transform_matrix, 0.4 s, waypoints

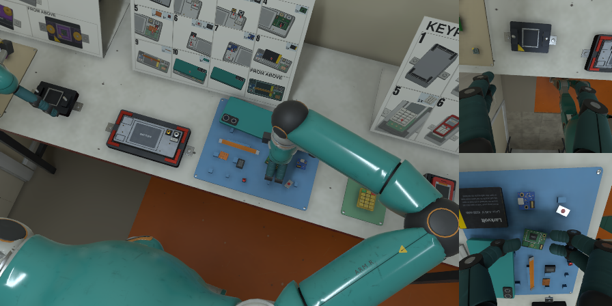R 453 -191 878, 0 -1 -100, -100 -1 0, 40, tips 0 -30 130, 12 28 130, -12 28 131. L 380 393 990, 1 -1 -100, 0 -100 1, 126, tips 0 75 145, 12 -74 147, -12 -74 147. Base. Camera 134 -175 1794, 31 10 -94, 29 -96 -1
right matrix: 0.011 -1.000 -0.004 0.453 -1.000 -0.011 -0.009 -0.191 0.009 0.004 -1.000 0.878; gripper: 0.040; thumb: 0.000 -0.030 0.130; index: 0.012 0.028 0.130; middle: -0.012 0.028 0.131
left matrix: 1.000 0.001 0.007 0.380 0.001 -1.000 -0.009 0.393 0.007 0.009 -1.000 0.990; gripper: 0.126; thumb: 0.000 0.075 0.145; index: 0.012 -0.074 0.147; middle: -0.012 -0.074 0.147
base: 0.000 0.000 0.000

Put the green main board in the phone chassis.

right matrix: -0.282 -0.959 0.000 0.455 -0.959 0.282 -0.007 -0.182 0.007 -0.002 -1.000 0.877; thumb: 0.000 -0.029 0.130; middle: -0.012 0.029 0.130
left matrix: 1.000 0.001 0.007 0.380 0.001 -1.000 -0.009 0.392 0.007 0.009 -1.000 0.990
